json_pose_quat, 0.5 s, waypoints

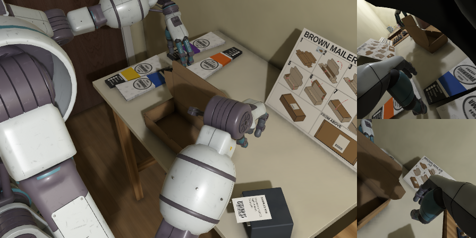R 531 -298 984, 16 5 -99, 95 25 17, 26, tips 21 35 153, 30 81 154, 6 82 155. L 720 273 885, 0 -2 -100, 15 99 -2, 96, tips 21 0 153, 30 -116 155, 5 -117 154. Base. Camera -52 -816 1762, 42 61 -67, 79 -61 -7
{"right": {"position": [0.531, -0.298, 0.984], "rotation": [0.051, 0.607, 0.790, 0.069], "gripper": 0.026, "thumb": [0.021, 0.035, 0.153], "index": [0.030, 0.081, 0.154], "middle": [0.006, 0.082, 0.155]}, "left": {"position": [0.720, 0.273, 0.885], "rotation": [0.001, -0.074, -0.997, 0.010], "gripper": 0.096, "thumb": [0.021, 0.000, 0.153], "index": [0.030, -0.116, 0.155], "middle": [0.005, -0.117, 0.154]}, "base": [0.000, 0.000, 0.000]}

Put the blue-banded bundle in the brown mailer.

{"right": {"position": [0.532, -0.298, 0.983], "thumb": [0.022, 0.034, 0.153], "middle": [0.006, 0.081, 0.154]}, "left": {"position": [0.720, 0.272, 0.816], "rotation": [0.001, -0.074, -0.997, 0.009]}}
